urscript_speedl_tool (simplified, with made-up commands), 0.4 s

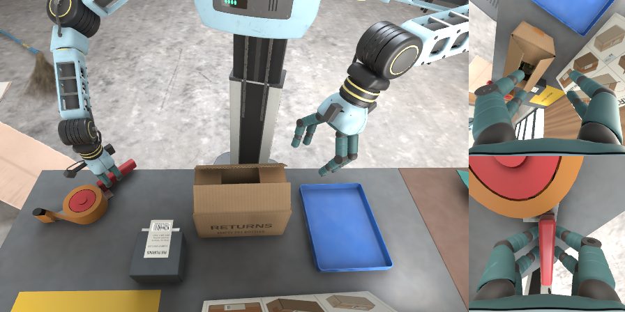R -393 706 454, 0 100 0, -75 0 66, 15, tips 19 -15 130, 19 16 131, -19 16 131, -19 -16 131. L 172 418 331, -29 94 -18, 51 0 -86, 67, tips 19 41 131, 19 -41 131, -19 -42 131, -19 42 131. Base. Camera 739, 1 79 61, 100 -1 0

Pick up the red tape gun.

right: speedl(in_tool([-0.006, 0.005, -0.126, 0.00, 0.00, 0.00]), a=5)
right: rq_move(254)
right: set_thumb([0.000, 0.000, 0.000])
right: set_index([0.000, 0.000, 0.000])
right: set_middle([0.000, 0.000, 0.000])
right: set_ring([0.000, 0.000, 0.000])
left: speedl(in_tool([0.000, 0.000, 0.000, 0.00, 0.00, 0.00]), a=5)
left: rq_move(103)
left: set_thumb([0.000, 0.000, 0.000])
left: set_index([0.000, 0.000, 0.000])
left: set_middle([0.000, 0.000, 0.000])
left: set_ring([0.000, 0.000, 0.000])
set_base([0.000, 0.000, 0.000])
